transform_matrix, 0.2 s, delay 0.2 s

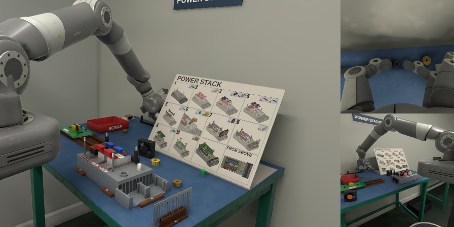R 876 99 24, 47 -23 -85, -37 -93 5, 26, tips 0 -25 157, 30 122 159, 0 24 160, -30 124 157. Base. Camera -209 -564 391, 84 49 -24, 52 -85 6
matrix: 0.801 -0.368 0.472 0.876 -0.289 -0.928 -0.234 0.099 0.524 0.051 -0.850 0.024; gripper: 0.026; thumb: 0.000 -0.025 0.157; index: 0.030 0.122 0.159; middle: 0.000 0.024 0.160; ring: -0.030 0.124 0.157
base: 0.000 0.000 0.000

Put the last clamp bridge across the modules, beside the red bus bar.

matrix: 0.801 -0.368 0.472 0.877 -0.288 -0.928 -0.234 0.098 0.525 0.052 -0.850 0.024; gripper: 0.014; thumb: 0.000 -0.020 0.157; index: 0.030 0.125 0.157; middle: 0.000 0.017 0.160
